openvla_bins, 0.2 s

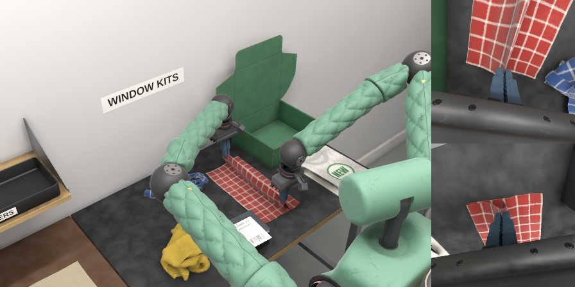R 238 190 1676, -5 76 65, -77 38 -51, 2. L 41 37 1892, 9 85 52, -77 39 -51, 2. Base. Camera 1223, -2 -81 -59

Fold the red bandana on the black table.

128 131 131 128 128 128 0 129 131 130 128 128 128 12 128 128 128
